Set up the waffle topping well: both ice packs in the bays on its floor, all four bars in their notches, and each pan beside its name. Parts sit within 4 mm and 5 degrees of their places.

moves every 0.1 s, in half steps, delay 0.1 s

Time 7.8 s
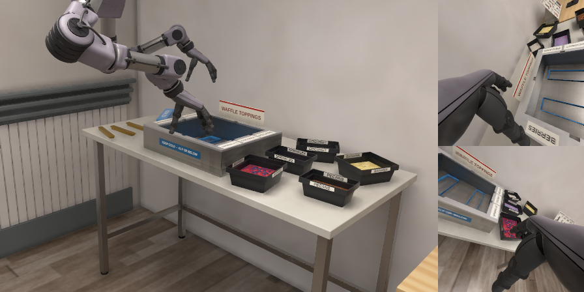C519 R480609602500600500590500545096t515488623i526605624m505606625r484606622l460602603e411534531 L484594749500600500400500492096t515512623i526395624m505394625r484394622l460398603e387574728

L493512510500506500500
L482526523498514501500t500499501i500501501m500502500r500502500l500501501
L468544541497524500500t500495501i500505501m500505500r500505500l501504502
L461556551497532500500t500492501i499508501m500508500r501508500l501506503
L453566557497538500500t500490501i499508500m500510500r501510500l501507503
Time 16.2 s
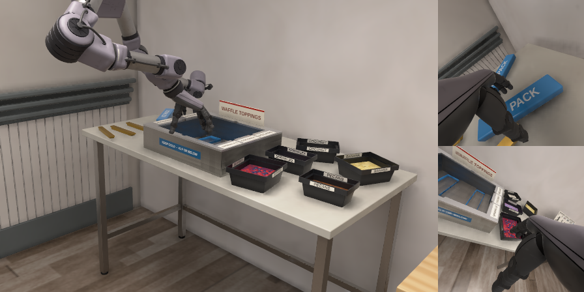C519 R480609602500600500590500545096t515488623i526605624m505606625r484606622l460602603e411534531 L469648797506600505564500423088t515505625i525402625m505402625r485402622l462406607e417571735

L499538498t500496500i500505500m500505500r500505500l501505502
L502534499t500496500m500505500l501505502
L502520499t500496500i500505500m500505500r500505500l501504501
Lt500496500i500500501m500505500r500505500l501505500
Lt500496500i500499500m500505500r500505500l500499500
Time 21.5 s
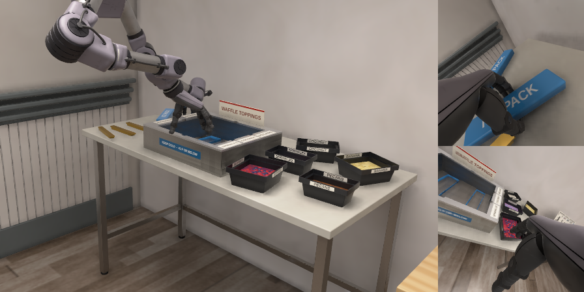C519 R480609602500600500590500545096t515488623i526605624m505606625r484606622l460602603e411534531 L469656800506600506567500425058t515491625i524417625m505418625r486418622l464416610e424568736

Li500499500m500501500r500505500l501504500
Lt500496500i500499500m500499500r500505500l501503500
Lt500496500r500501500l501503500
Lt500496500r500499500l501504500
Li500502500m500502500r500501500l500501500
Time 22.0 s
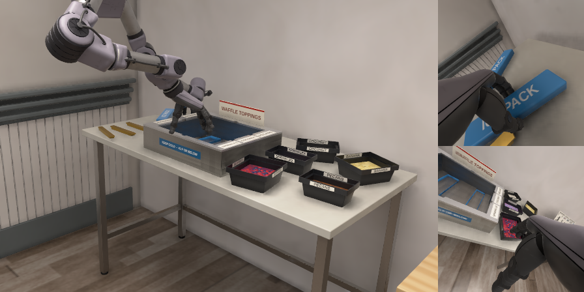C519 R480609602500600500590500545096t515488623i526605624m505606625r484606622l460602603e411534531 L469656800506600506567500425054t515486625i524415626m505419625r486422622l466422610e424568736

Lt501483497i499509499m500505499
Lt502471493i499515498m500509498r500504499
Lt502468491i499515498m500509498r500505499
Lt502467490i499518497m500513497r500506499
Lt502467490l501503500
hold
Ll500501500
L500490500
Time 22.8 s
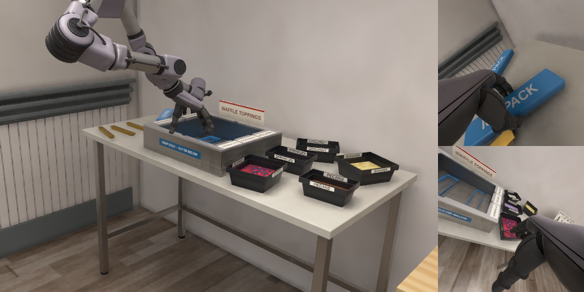C519 R480609602500600500590500545096t515488623i526605624m505606625r484606622l460602603e411534531 L468656800506600506567500425046t516482624i523420625m505421625r486422622l466424610e424568736

L500472500
L502448499500502500500
L502422493500510500500
L503412483500520500500
L501426472500530500500
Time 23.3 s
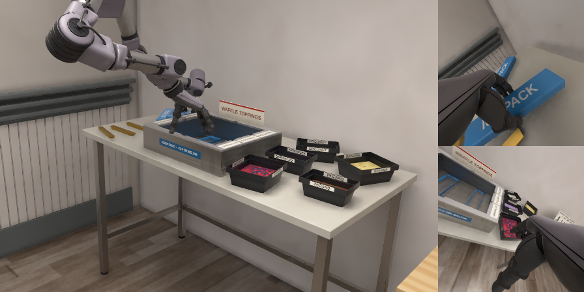C519 R480609602500600500590500545096t515488623i526605624m505606625r484606622l460602603e411534531 L469644798507600505563500422046t516482624i523420625m505421625r486422622l466423610e416571736

L505442466500538500500
L507456465500540500500
L505462466500538500500
L505468466500538500500
L504472465500540500500
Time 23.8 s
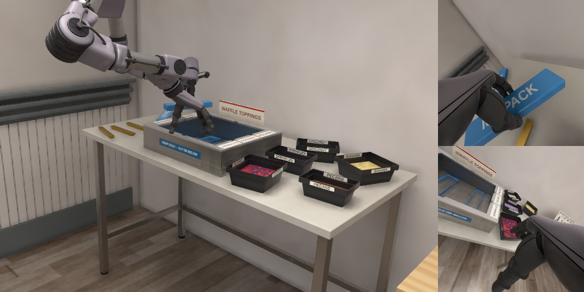C519 R480609602500600500590500545096t515488623i526605624m505606625r484606622l460602603e411534531 L470630789508600503534500406046t516482624i523420625m505421625r486422622l466423610e401574731

L505476464500540500500
L505476464500540500500
L505478466500538500500
L505478466500538500500
L505480466499538498500
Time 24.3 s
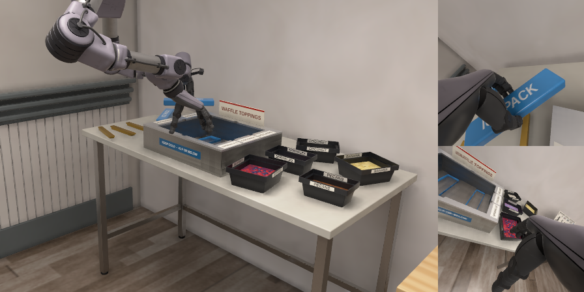C519 R480609602500600500590500545096t515488623i526605624m505606625r484606622l460602603e411534531 L471624780508600500498501400046t516482624i523420625m505421625r486422622l466423610e391574725

L505482464499540498500
L505484466500540500500
L505484466500538500500
L507484465500538500500
L505484464500540500500
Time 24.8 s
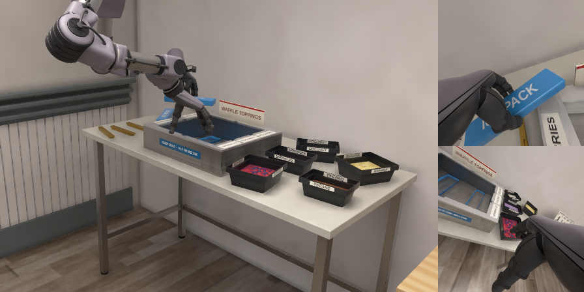C519 R480609602500600500590500545096t515488623i526605624m505606625r484606622l460602603e411534531 L473620770508600497463501407046t516482624i523420625m505421625r486422622l466423610e383574721

L505486464500540500500
L505486466499540498500
L505486466497538500500
L505486466498538501500
L507486465500540500500
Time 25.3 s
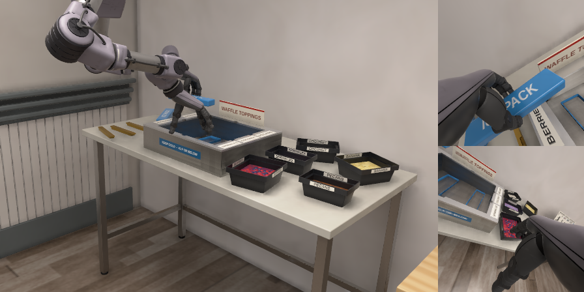C519 R480609602500600500590500545096t515488623i526605624m505606625r484606622l460602603e411534531 L474617761506600494433500426046t516482624i523420625m505421625r486422622l466423610e378573719

L505488464500540500500
L505488464500540500500
L507490465499538498500
L507490465497540500500
L505492466498540501500
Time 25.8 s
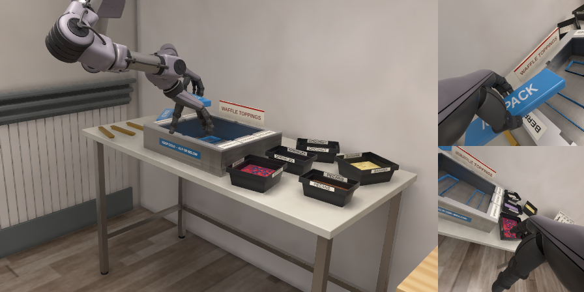C519 R480609602500600500590500545096t515488623i526605624m505606625r484606622l460602603e411534531 L476615751504600493411501455046t516482624i523420625m505421625r486422622l466423610e375572718

L507494465500538500500
L507496465500538500500
L505496464500540500500
L507498465500540500500
L507500465498538501500
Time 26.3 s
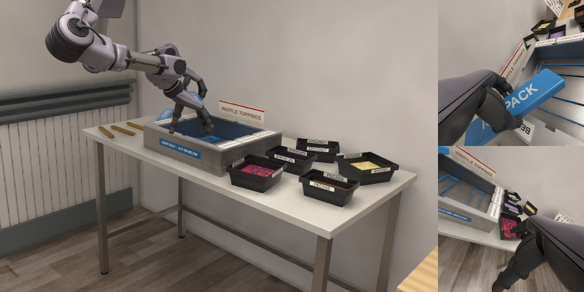C519 R480609602500600500590500545096t515488623i526605624m505606625r484606622l460602603e411534531 L477614742501600492400500490046t516482624i523420625m505421625r486422622l466423610e376573718

L507502465497538500500
L507504465499540498500
L505508466500538500500
L505512464498538501500
L505516464498538501500
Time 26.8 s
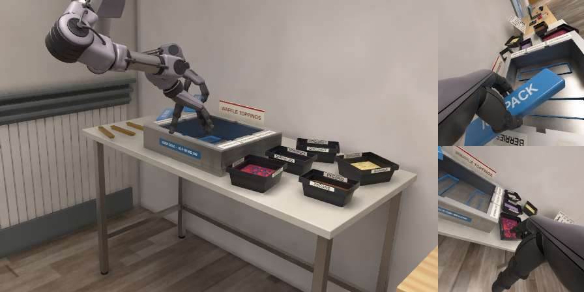C519 R480609602500600500590500545096t515488623i526605624m505606625r484606622l460602603e411534531 L479616732498600492403500525046t516482624i523420625m505421625r486422622l466423610e380574719

L507520465500538500500
L507526465500538500500
L505536464500540500500
L505550464500540500500
L507568465500538500500
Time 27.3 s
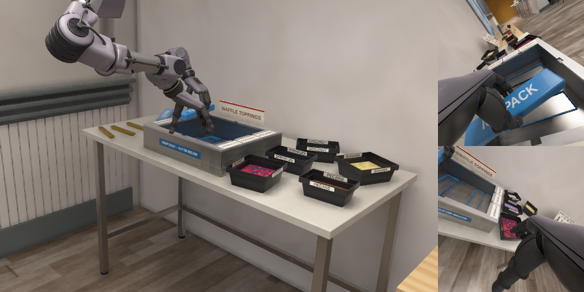C519 R480609602500600500590500545096t515488623i526605624m505606625r484606622l460602603e411534531 L480624723495600493419500558046t516482624i523420625m505421625r486422622l466423610e388575716

L506584471498532501500t501467490l499500500
L503594478500524500500
L500586487500514500500
L500564493
L502536499l499501500
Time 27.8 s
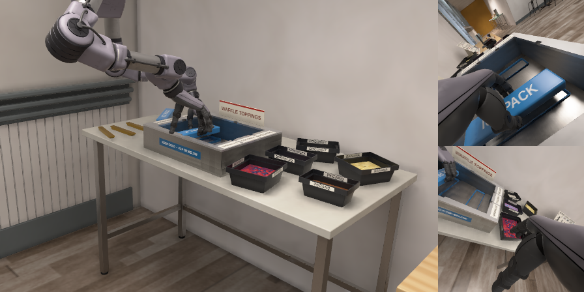C519 R480609602500600500590500545096t515488623i526605624m505606625r484606622l460602603e411534531 L481646717493600494434500575046t515482624i523420625m505421625r486422622l466423610e397576713

L500514500l499501500
Ll499501500
Lt503467490l499501500
Ll499501500
Ll499501500
Ll499501500
Ll499501500
Ll499501500
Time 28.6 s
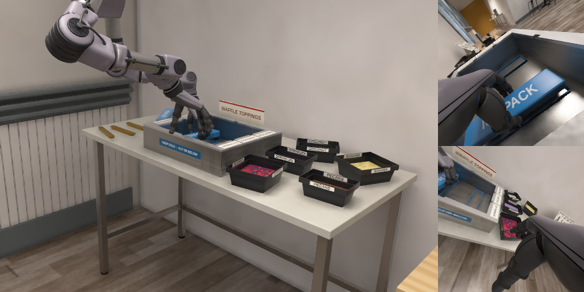C519 R480609602500600500590500545096t515488623i526605624m505606625r484606622l460602603e411534531 L481649716493600494433500575046t515482624i523420625m505421625r486422622l466423609e399576713

L500500500l499501500
L499504498502500499500l499501500
L499508498l499501500
L498510497502498499500l499501500
L500510500l499501500
L500510500l498501500
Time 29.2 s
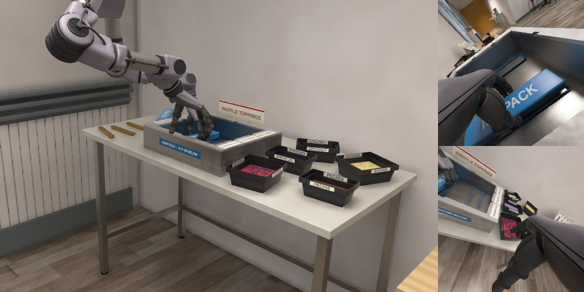C519 R480609602500600500590500545096t515488623i526605624m505606625r484606622l460602603e411534531 L480651716494600495433500574046t515482624i523420625m505421625r486422622l466423609e399576713

L501510502l498501500
L501510502l498501500
L500508500l498501500
L500508500l498502500
Ll498502500
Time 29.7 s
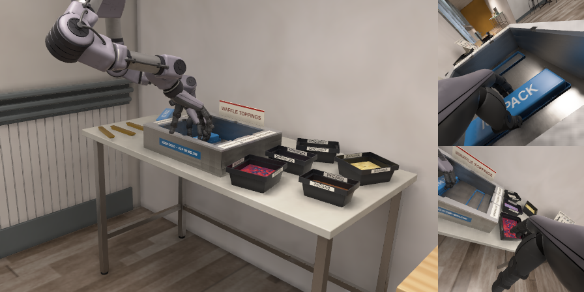C519 R480609602500600500590500545096t515488623i526605624m505606625r484606622l460602603e411534531 L480654716494600495433500574046t515482624i523420625m505421625r486422622l466423609e400576713

L500498500t503466490m500512498l498502500
Ll498502500
Li499517498l498502500
Ll498502500
Ll498502500
Li499517497l498502500
L500500500t502469492i499515498m500511498l498502500
L500502500t501486497i500507499m500505499r500502500l499501500
Lt500500499i500499500m500499500r500499500l500499500
L500502500t500501500
Li500499500r500499500l500498500
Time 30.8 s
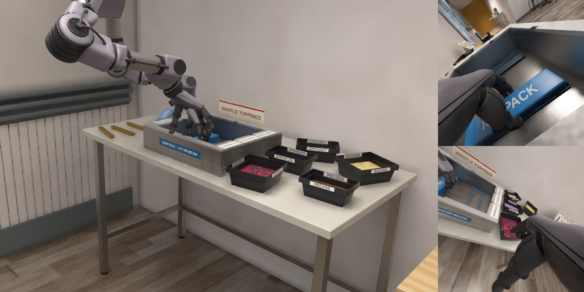C519 R480609602500600500590500545096t515488623i526605624m505606625r484606622l460602603e411534531 L480654716494600495433500574048t516484624i523420625m505421625r486422622l466424609e400576713

Lt500499500i500499500m500498500r500499500
Lt500501500i500498500m500497500r500497500l499498500
Lt500505500i500495500m500492501r499494500l499495500
Lt500509500i501494500m500489501r499494500
Lt500506500i500496500m500488501r500497500l499496500
Lt500502500i500499500m500488501l499497500
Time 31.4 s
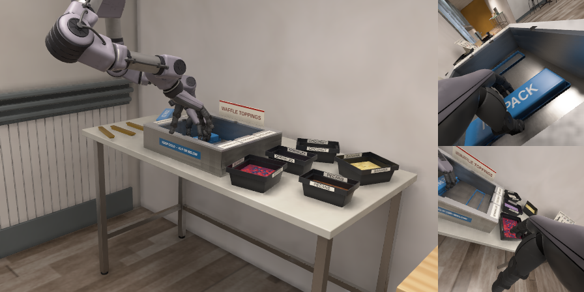C519 R480609602500600500590500545096t515488623i526605624m505606625r484606622l460602603e411534531 L480654716494600495433500574060t515491625i524413626m505419625r486415622l465418609e399576713

L502490496t500499500i500502500m500487501
L502472496t499500500i500501500m500485501r500499500l500498500
L500442497t500502500i500499500m500494500r500497500l500500501
L500416503t500502500i500499500m500504500
L500404500m500507500l500499500
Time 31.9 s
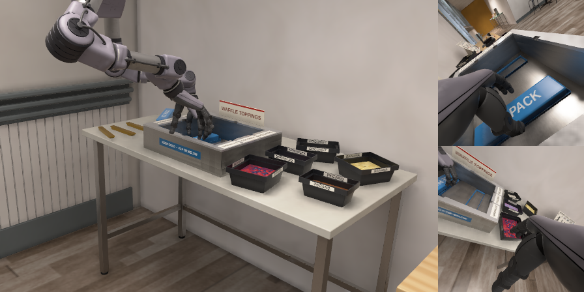C519 R480609602500600500590500545096t515488623i526605624m505606625r484606622l460602603e411534531 L480646716494600495433500574069t515493625i524413626m505405626r486413622l464414610e397576712

L500402500m500506500l500498499
L500418500
L500442500
L500468500
Ll500500501
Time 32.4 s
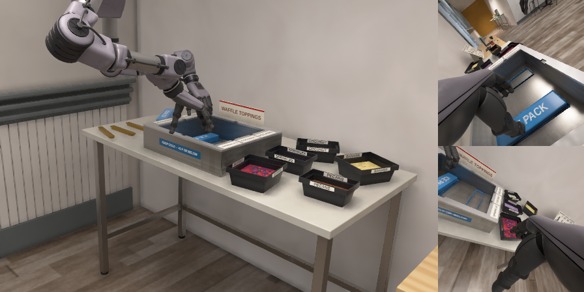C519 R480609602500600500590500545096t515488623i526605624m505606625r484606622l460602603e411534531 L480625716494600495433500574066t515494625i524413626m505412626r486412622l464413609e394575710

L500498500
hold
hold
B501504505
Ll500499500 B502515516
B504529531
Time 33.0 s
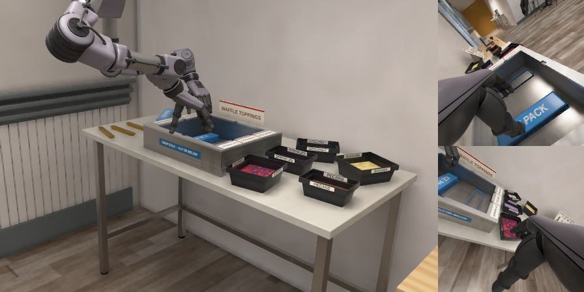C519 R481608603500600500589500545096t515488623i526605624m505606625r484606622l460602603e411534531 L480625716494600495432500574066t515494625i524413626m505412626r486412622l464413610e394575711

B506542546
B507552557
B507559565
B506562569
B506562569
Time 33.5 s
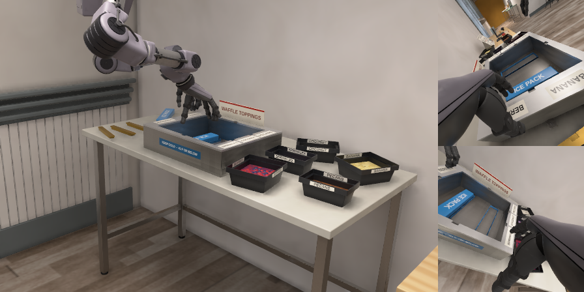C519 R486608640500600500580500560096t515488623i526605624m505606625r484606622l460602603e430534558 L466625752495600494421500561066t515494625i524413626m505412626r486412622l463413610e382575732

B506561567
B506554560
B506547552
B505535539
B503522524
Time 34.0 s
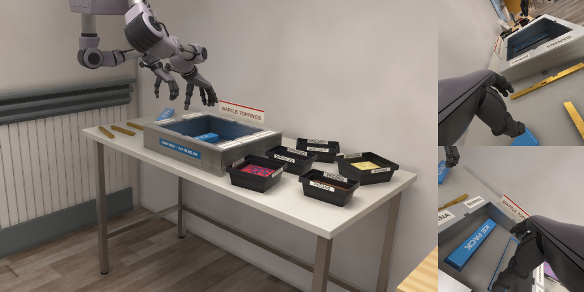C519 R482609691500600500565500576096t515488623i526605624m505606625r484606622l460602603e447534597 L437625795497600493409500541066t515494625i524413626m505412626r486412622l463413610e360575755

B501508509
hold
hold
hold
hold
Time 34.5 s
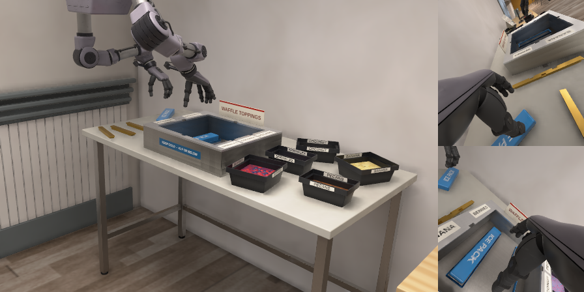C519 R481608699500600500561500579096t515488623i526605624m505606625r484606622l460602603e449534605 L431625801497600493407500537066t515494625i524413626m505412626r486412622l463413610e356575759

hold
L500502502
L503508514500496500500
L506518529500492500500
L511530549500486500500
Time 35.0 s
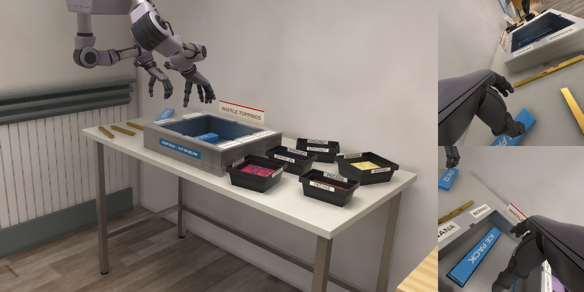C519 R481609699500600500561500579096t515488623i526605624m505606625r484606622l460602603e449534605 L431626803497600493407500536066t515494625i524413626m505412626r486412622l463413610e356576760

L514542564500480500500
L517550578500478500500
L517556580500478500500
L518560574500478498500
L513558559500482498500
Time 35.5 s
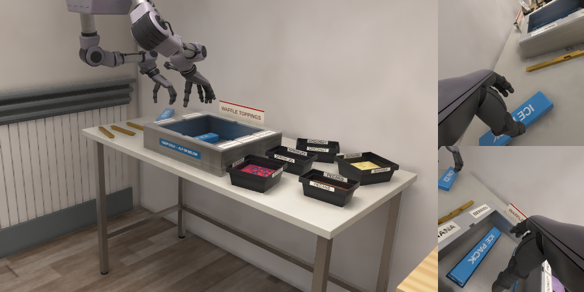C519 R481609699500600500561500579096t515488623i526605624m505606625r484606622l460602603e449534605 L435638822498600491402499519066t515494625i524413626m505412626r486412622l463413610e359575774

L507550535502488500500
L503538518
L503522504
hold
hold
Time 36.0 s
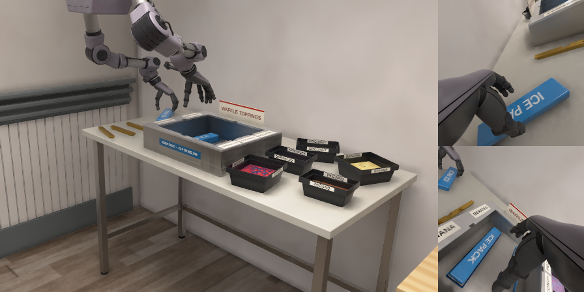C519 R481609699500600500561500579096t515488623i526605624m505606625r484606622l460602603e449534605 L437648828499600492401500511066t515494625i524413626m505412626r486412622l463413610e364574781

hold
hold
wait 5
L502516498
L502532498t500499500i500501500m500502500r500502500l500501500
L500538498t500495500i500505500m500505500r500505500l501504500
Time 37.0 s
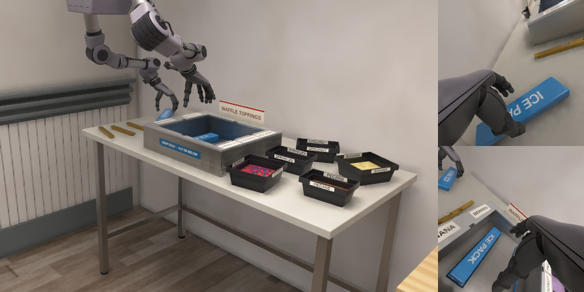C519 R481609699500600500561500579096t515488623i526605624m505606625r484606622l460602603e449534605 L437650828499600492401500512066t515494625i524413626m505412626r486412622l463413610e364574781

L498534500m500505500l501503500
L500520500t500496500i500505500m500505500r500505500l500500499
Lt500496500i500505500m500505500r500505500l499497498
Lt500496500i500505500m500505500r500505500l499496498
L498500500498500500500t500501500i500505500m500506500r500505500l498492498
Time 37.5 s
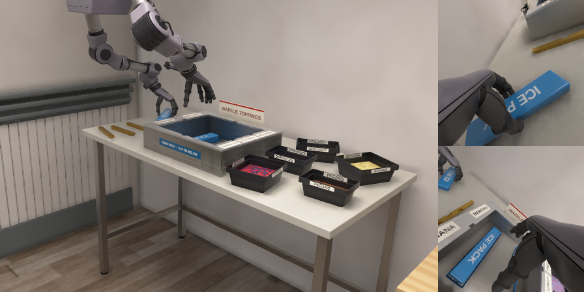C519 R481609699500600500561500579096t515488623i526605624m505606625r484606622l460602603e449534605 L437656828499600492401500512053t515488625i523421626m505420626r486420622l465420611e367573782

L500500500i500505500m500506500r500505500
Lt500499500i500501500m500501500r500506500
Lt501484498i500505499m500501499
Lt502471495i499511498m500504498r500503499l500499500
Lt503463491i499516497m500509498r500505499
Lt503466491i499516496m500509497
L500496500t503465491i499519496m500511498l500501500
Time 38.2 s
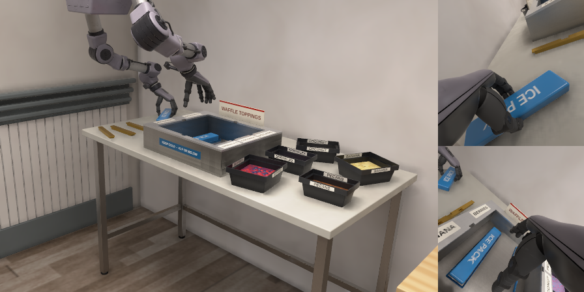C519 R481609699500600500561500579096t515488623i526605624m505606625r484606622l460602603e449534605 L437656828499600491401500512046t515485624i523424625m505424625r487425622l464413610e367573783

L500482500m500511497
L500462500
L502436502l500501500
L502412502
L500396502
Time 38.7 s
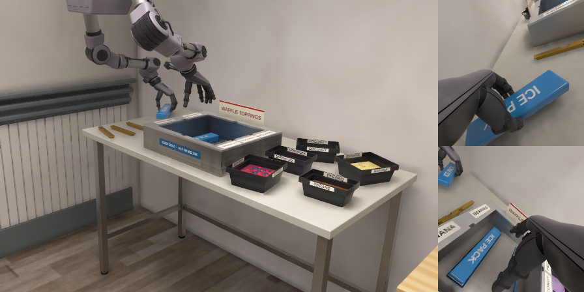C519 R481609699500600500561500579096t515488623i526605624m505606625r484606622l460602603e449534605 L437647828499600491401500512046t515485624i523424625m505424625r487425622l464415610e364574781

L500390502
L500392502
L502390502
L500396500
L500406500
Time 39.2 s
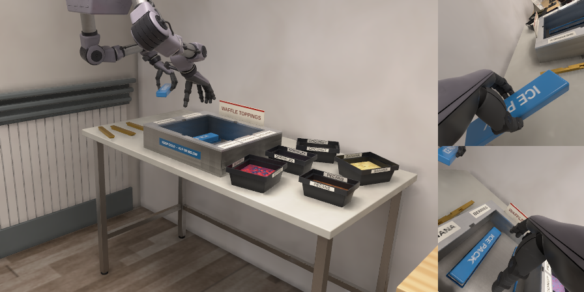C519 R481609699500600500561500579096t515488623i526605624m505606625r484606622l460602603e449534605 L437618828499600492401500511046t515485624i523424625m505424625r487425622l464415610e358574780

L502428502
L502450502
L502476500
L500492500
hold
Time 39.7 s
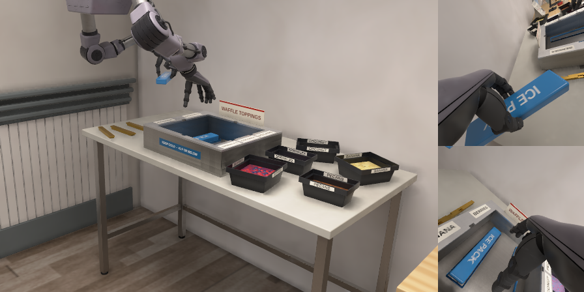C519 R481609699500600500561500579096t515488623i526605624m505606625r484606622l460602603e449534605 L437605828499600491401500512046t515485624i523424625m505424625r487425622l464415610e357573783

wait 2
B500499499
B498494493
B494485481
B490474466
B486463453
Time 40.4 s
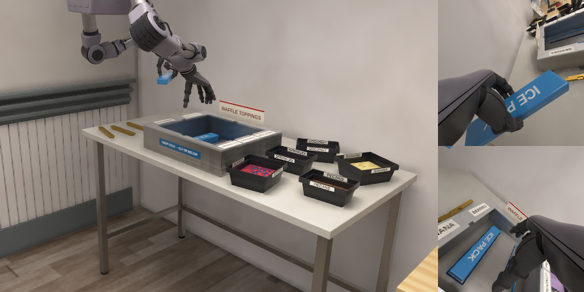C519 R481609695500600500563500578096t515488623i526605624m505606625r484606622l460602603e447534601 L440605825499600491401500514046t515485625i523424625m505424625r487425622l464415610e359573781

B482454442
B479449435
B476444428
B474441423
B474441422
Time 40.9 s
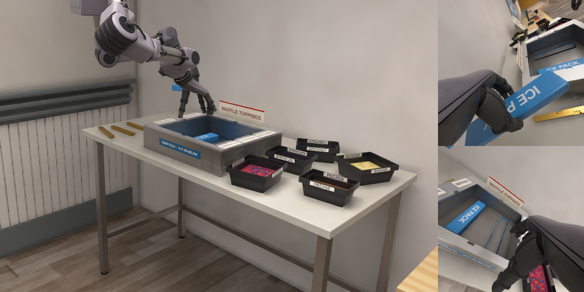C519 R481609649500600500578500562096t515488623i526605624m505606625r484606622l460602603e428534564 L469605785497600492406500535046t515485625i523424625m505424625r487425622l464415610e380573760

B475443425
B477445429
B480452437
Lt502465490r500506498 B483459446
B487468458
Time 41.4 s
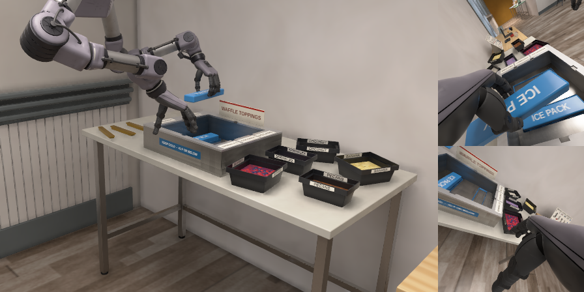C519 R466608594500600500592500539096t515488623i526605624m505606625r484606622l460602603e393534527 L491605727494600493419500558046t515485625i523424625m505424625r487425622l464415610e399573728

B492478471
B496488484
hold
hold
hold
